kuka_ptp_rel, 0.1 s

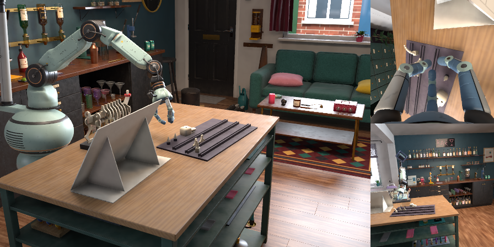R joints 78 47 78 -33 35 -111, 41 -708 137, -30 -46 -83, 43 72 -55, 19, tips 0 -10 147, 19 10 147, -18 10 147. Torso joints 307. Base. Camera -1413 -1530 683, 85 43 -32, 45 -89 0

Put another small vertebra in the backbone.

PTP_REL {A1 0.58, A2 3.24, A3 -5.36, A4 4.47, A5 -0.07, A6 -7.98}
GRIP(18.4)
